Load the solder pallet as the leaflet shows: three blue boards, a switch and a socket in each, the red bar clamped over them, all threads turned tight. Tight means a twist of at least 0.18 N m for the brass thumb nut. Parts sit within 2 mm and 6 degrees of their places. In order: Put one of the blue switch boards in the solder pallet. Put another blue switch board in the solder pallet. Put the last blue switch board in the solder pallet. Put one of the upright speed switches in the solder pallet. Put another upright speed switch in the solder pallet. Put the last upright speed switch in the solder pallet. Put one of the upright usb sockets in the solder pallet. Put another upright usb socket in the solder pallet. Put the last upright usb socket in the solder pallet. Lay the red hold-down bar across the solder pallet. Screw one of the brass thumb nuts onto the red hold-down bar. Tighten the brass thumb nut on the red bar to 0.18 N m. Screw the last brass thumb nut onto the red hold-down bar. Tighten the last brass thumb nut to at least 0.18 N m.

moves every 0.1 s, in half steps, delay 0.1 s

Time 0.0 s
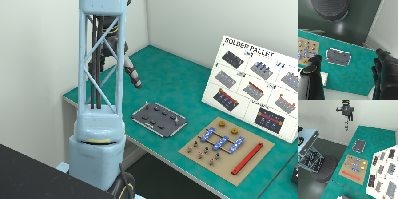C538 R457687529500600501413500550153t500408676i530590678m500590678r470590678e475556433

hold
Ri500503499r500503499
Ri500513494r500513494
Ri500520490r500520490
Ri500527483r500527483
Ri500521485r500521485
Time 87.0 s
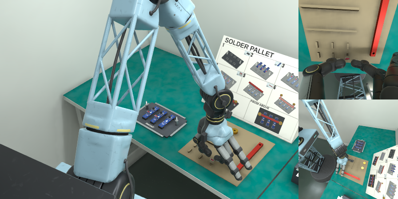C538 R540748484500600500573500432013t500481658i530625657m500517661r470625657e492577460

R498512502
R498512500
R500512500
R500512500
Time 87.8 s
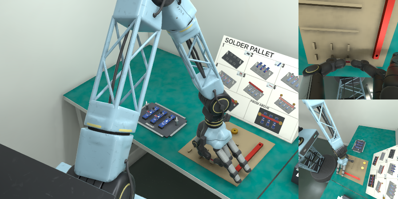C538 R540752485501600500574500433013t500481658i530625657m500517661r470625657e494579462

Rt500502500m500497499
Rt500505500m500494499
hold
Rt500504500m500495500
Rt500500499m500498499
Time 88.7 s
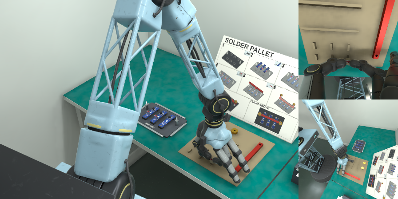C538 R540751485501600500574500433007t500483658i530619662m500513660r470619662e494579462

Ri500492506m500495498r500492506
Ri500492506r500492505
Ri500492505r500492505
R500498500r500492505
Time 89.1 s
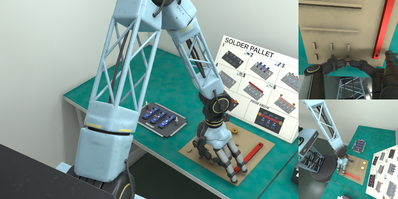C538 R540751485501600500574500433007t500483658i530610668m500513660r470609669e494579462

R500496500i500497502r500492504
R500488500i500496502r500494503
R500480500
R491472513
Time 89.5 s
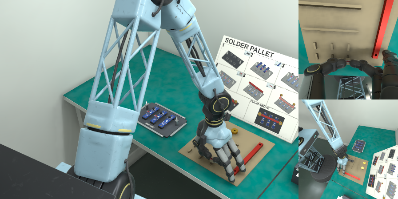C538 R540750485501600500574500433007t500483658i530604672m500513660r470601673e493578461

R478468530i500497501
R455476561
R435488585
R422500604
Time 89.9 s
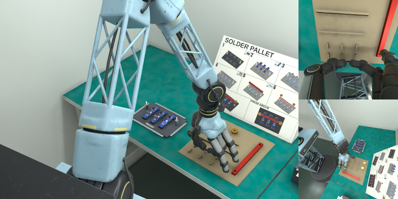C538 R532745495501600500574500432007t500483658i530600674m500513660r470600673e482576463

R417502612
R415500612
R417500612
R417500612
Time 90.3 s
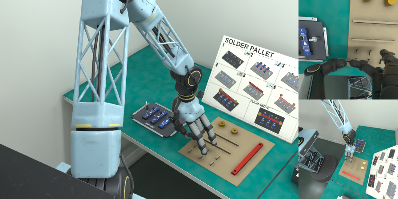C538 R517745514501600500574499432007t500483658i530600674m500513660r470600673e470580469

R417502610
R428502597
R444504578
R466508547
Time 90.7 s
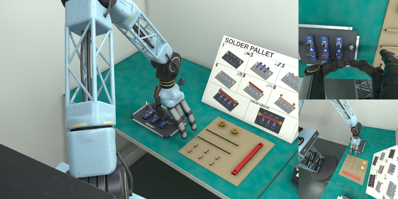C538 R500745537501600499574499433007t500483658i530600674m500513660r470600673e454588477

R484512521
R498510504
hold
R500500500502500500500
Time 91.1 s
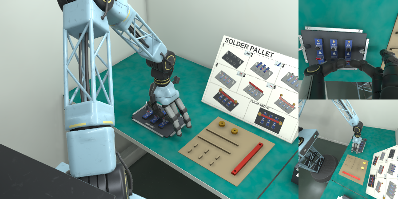C538 R498747540501600500574499432007t500483658i530600674m500513660r470600673e453590479

hold
hold
hold
R500502498
R498504498500500498500
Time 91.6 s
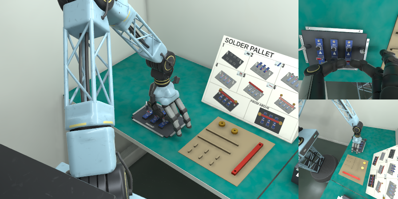C538 R498747540501600500574500432007t500483658i530600674m500513660r470600673e454590479

R498508498
R498508498
R500508498
R500506500
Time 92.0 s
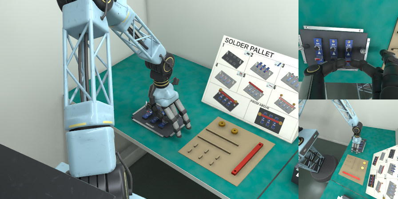C538 R498748539501600500574499432007t500483658i530600674m500513660r470600673e453591479

R500504500
hold
hold
hold
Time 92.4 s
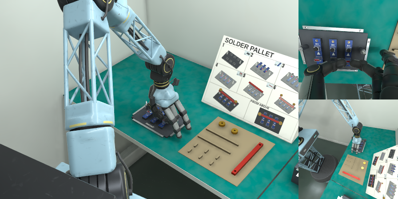C538 R498749539501600500574499432007t500483658i530600674m500513660r470600673e453591479

Rt500503498
Rt500501499m500498499
Rt500499500m500501500
hold
Rt500499500
Rt500498500i500508496m500503500r500508496
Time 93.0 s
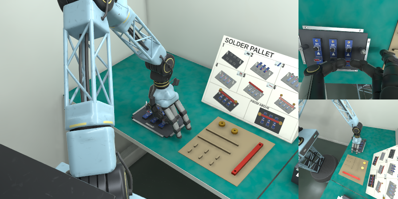C538 R498749539501600500574499432008t500483658i530600674m500514660r470600673e453591479

Ri500515491r500516490
Rt500499500i500516490r500518488
Ri500515489r500514490
Ri500511492r500509493
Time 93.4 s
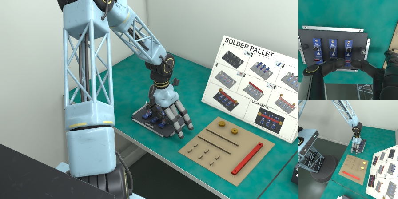C538 R498749539501600500574499432012t500481658i530613666m500516660r470614665e453591479

Ri500507494r500506495
Ri500504497
hold
Ri500501499
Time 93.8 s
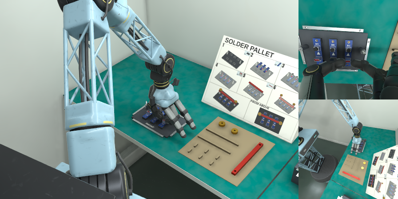C538 R498749539501600500574499432013t500481658i530625657m500517660r470624657e453591479

R500496500
R500488500
R504476496
R517468487
R538468473
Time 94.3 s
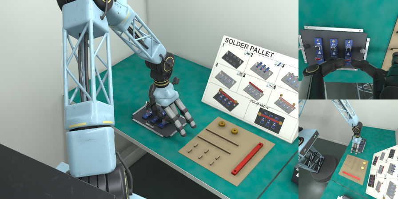C538 R498747539501600500574499432013t500481658i530624657m500517660r470624657e453590478

R570480453
R593490439
R608498428
R610498426
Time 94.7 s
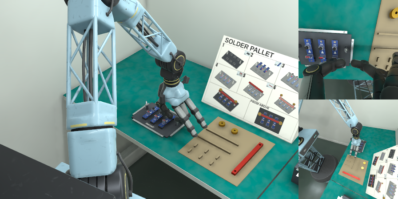C538 R513743529502600501574499433013t500481658i530624657m500517660r470624657e464584474

R610500424498500500500
R610500424
R610500424
R610500424498502500500
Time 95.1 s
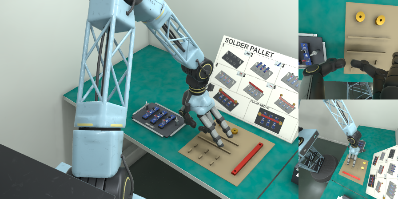C538 R532743516501600500574499433013t500481658i530624657m500517660r470624657e476583471

R610500426
R610500426
R610500426
R602508430e567514485
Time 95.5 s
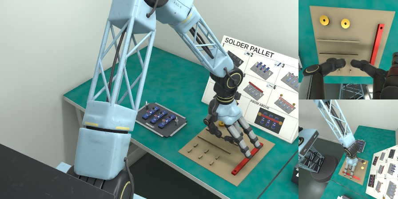C538 R554743501501600499573499432013t500481658i530624657m500517660r470624657e492583467

R580526446e560524497
R555540462498500500500e552530504
R530538480e536526507
R511528493
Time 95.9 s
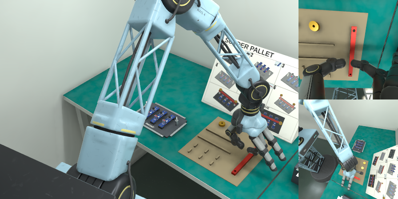C538 R572748490501600499574498432013t500481658i530624657m500517660r470624657e507588465

hold
R498504500
hold
hold
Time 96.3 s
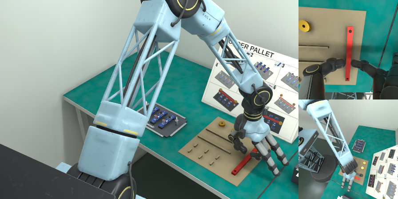C538 R573751489501600499573498432013t500481658i530624657m500517660r470624657e507589466

hold
R500502498t500496500m500504500
R502506496t500495500m500505500
R502510494
R502512496
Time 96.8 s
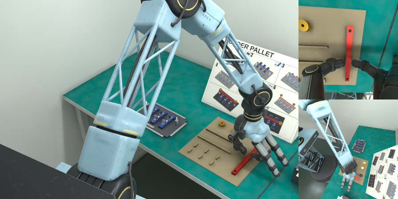C538 R573751489501600499573498432018t500478658i530624657m500519660r470624657e508589466

R500512500
R500512502
R500510500
hold
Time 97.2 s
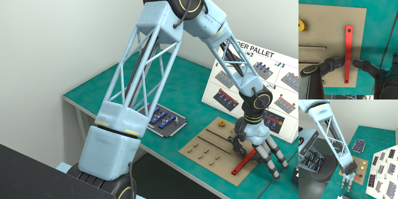C538 R573754489501600499573498432022t500476658i530624657m500522660r470624657e509591467

hold
hold
Rt500504500m500497500
Rt500507500m500494500
hold
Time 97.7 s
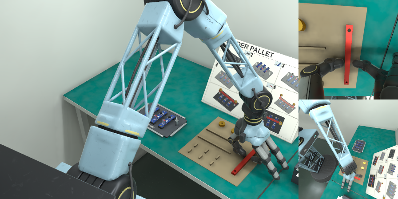C538 R573754488501600499573498432021t500477658i530624657m500521660r470624657e509591467

Rm500494500
Rt500503500m500494500
Rt500498500m500494500
Rt500499499m500498499
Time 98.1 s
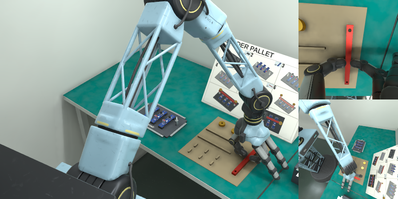C538 R573754488501600499573498432009t500482659i530624657m500514661r470624657e509591467

Rt500502498i500496504m500496497r500496503
Rt500503498i500493506r500493506
Rt500504498i500493506m500496498r500493506
Ri500493505r500493506
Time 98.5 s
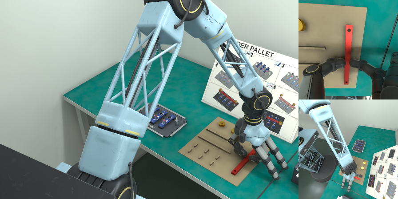C538 R573754488501600499573498432009t500481658i530621660m500513660r470621660e509591467

Ri500493505r500492506
Ri500493505r500492505
Ri500492505r500494504
R500498500r500495503
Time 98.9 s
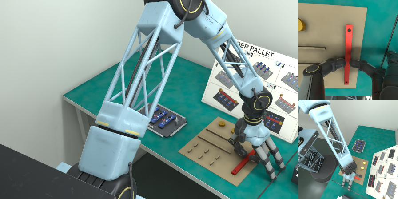C538 R573754488501600499573498432009t500481658i530613666m500513660r470611667e509591467

R500494500
R494486506500496500500i500497502r500497502
R485478513500492500500
R461458531500478500500
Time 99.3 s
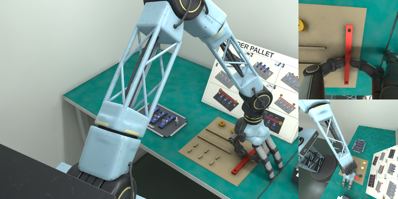C538 R573753489501600499574498433009t500482658i530607670m500513661r470606670e509590466

R435434555500462500500
R414428575502450500500
R401444583500444502500
R397472584500442502500
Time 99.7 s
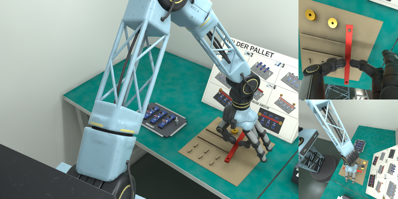C538 R562742498502600500587498451009t500482658i530605671m500513661r470605671e498582464

R397488586500440502500
R397498586500440502500
R399500586500440502500
R399500586500442502500
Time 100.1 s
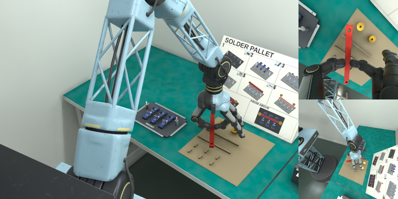C538 R541738515501600500600499491009t500482658i530605671m500513661r470605671e488579465

R397498586500442502500
R397500586500442502500
R397502586500440502500
R399502584500442502500
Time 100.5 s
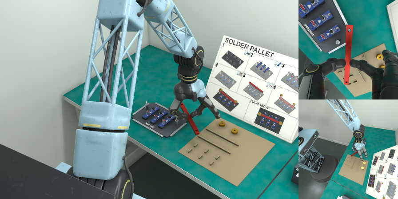C538 R520738532501600500595499531009t500482658i530605671m500513661r470605671e480581469

R399498584500442502500
R412500573500450502500
R431504557500460502500
R459508535502476502500
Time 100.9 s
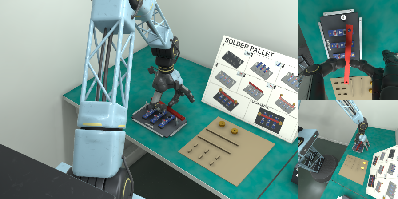C538 R500738549500600499575501566009t500482658i530605671m500513661r470605671e474586474

R483510517
R496510504
hold
hold
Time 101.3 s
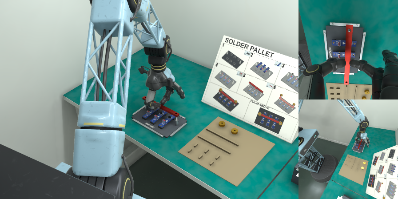C538 R495740554500600499568501573009t500482658i530605671m500513661r470605671e473589477

hold
hold
hold
R502502498
R504506496502498500500
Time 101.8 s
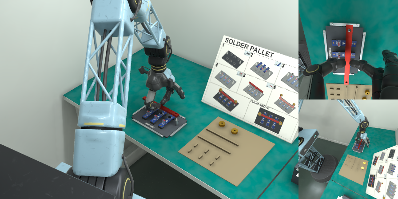C538 R495741553499600500568501573009t500482658i530605671m500513661r470605671e474588477

R504508496
R502508498
R502508498
R502510498
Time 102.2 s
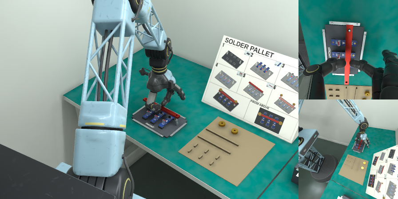C538 R495742553499600500567500574009t500482658i530605671m500513661r470605671e474589477

R502512498
R500512500
R500512500
R500512500
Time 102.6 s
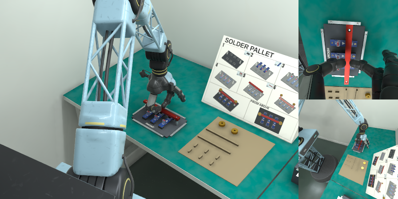C538 R496745553499600500567500574009t500482658i530605671m500513661r470605671e475590478

R500512500
hold
hold
hold
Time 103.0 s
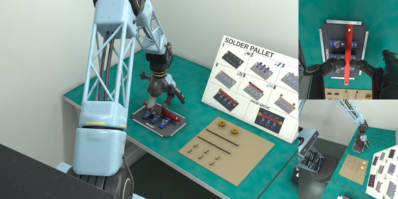C538 R496747553499600500568500574009t500482658i530605671m500513661r470605671e475591479

hold
Rt500502499m500496498
Rt500501500m500499500
Rt500499500m500501500
hold
Rt500498500m500502500
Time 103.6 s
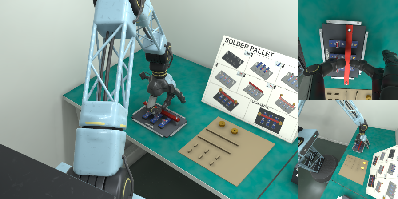C538 R496746553499600500568500574010t500481658i530605671m500514661r470605671e475591479

Rt500496500i500509494m500505500r500509494
Rt500493500i500514490m500508500r500514491
Rt500492499i500515489m500509499r500515489
Rt500495499i500511492r500510492
Ri500507495r500506495
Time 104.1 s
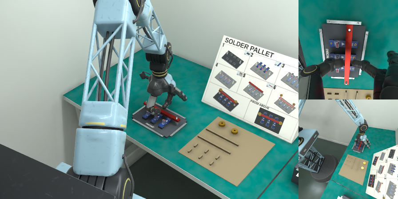C538 R496746553499600500568500574023t500475658i530617663m500521661r470618663e475591479

Ri500503497r500504497
Ri500501499
Ri500502498
Ri500505496r500501499
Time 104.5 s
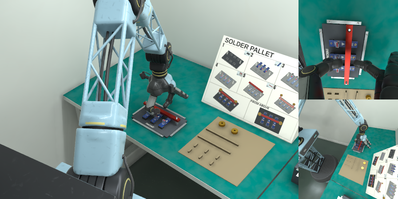C538 R496746553499600500568500574028t500473657i530621660m500524660r470624658e475591479

Ri500504496
Ri500502498
hold
hold
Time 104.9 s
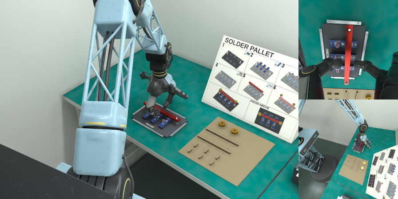C538 R496746553499600500568500574029t500473657i530625657m500524660r470623658e475591479

R500494500t500501500
R500484500
R510472495500490500500
R527466488500476500500
R556472476500454500500
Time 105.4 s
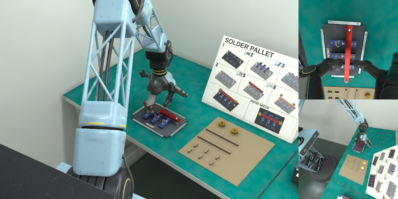C538 R496744553500600500566500575028t500473657i530625657m500524660r470623658e475590477

R581484466500432500500
R599496460500416500500
R606500458500410502500
R606500458502412502500
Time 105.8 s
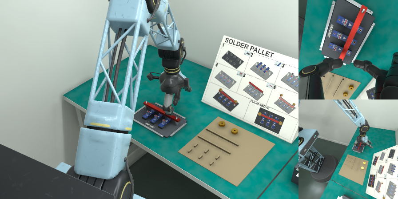C538 R511740547500600501529499596028t500473657i530625657m500524660r470623658e489586471

R604500456502412500500
R604500456502412500500
R602500458502412500500
R601500460502414502500
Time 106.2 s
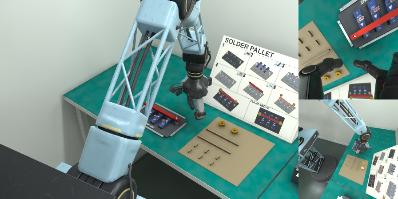C538 R531740538499600501467499594028t500474657i530625657m500524660r470623658e509586462

R599500460502416502500
R599502460502416502500
R601506460502416502500e584526448
R591522465502424502500e577536460
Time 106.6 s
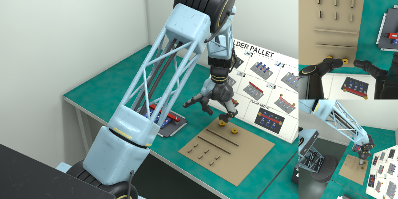C538 R552740530498600502420497559028t500474657i530625657m500524660r470623658e528590451

R572544472500438500500e568546473
R544550481500460500500e549544490
R521540492500482500500
R506520498
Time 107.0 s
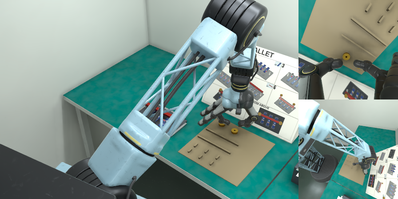C538 R567747524496600500402496519028t500474657i530625657m500524660r470623658e542598445

hold
hold
hold
hold
